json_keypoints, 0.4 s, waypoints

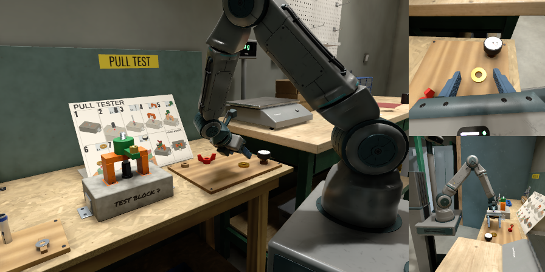R 458 -145 58, -3 -78 -63, -100 4 -1, 66. Base. Camera -7 603 355, 62 -74 -25, -77 -64 -2
{"arm": {"points": [462.0, -51.5, 132.7, 501.3, -146.9, 57.8, 415.6, -143.1, 57.2]}, "base": [0.0, 0.0, 0.000]}

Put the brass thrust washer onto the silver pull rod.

{"arm": {"points": [458.5, -73.8, 93.2, 497.8, -169.2, 18.4, 412.0, -165.4, 17.8]}}
